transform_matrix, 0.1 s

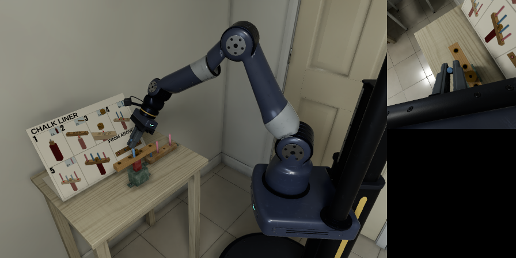R 619 -66 211, 47 36 -81, 61 -79 -1, 9. Base. Camera 333 759 813, 6 -84 -54, -100 -7 0
matrix: 0.644 0.607 0.466 0.619 0.485 -0.795 0.365 -0.066 0.592 -0.009 -0.806 0.211; gripper: 0.009
base: 0.000 0.000 0.000

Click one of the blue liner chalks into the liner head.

matrix: 0.644 0.606 0.466 0.633 0.484 -0.795 0.365 -0.074 0.592 -0.009 -0.806 0.208; gripper: 0.000
